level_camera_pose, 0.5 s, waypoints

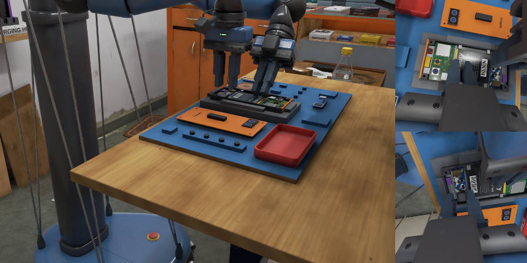R 68 231 802, 0 100 0, 87 0 -50, 23. L 145 243 790, -34 74 -58, -86 0 51, 9. Base. Camera 296, 1 40 92, 100 -2 0
R517558451500600500587500450023 L536561447466574442414500551009 B500500500

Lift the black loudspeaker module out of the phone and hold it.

R517562451499600500586501450023 L536562447466574442414500550010
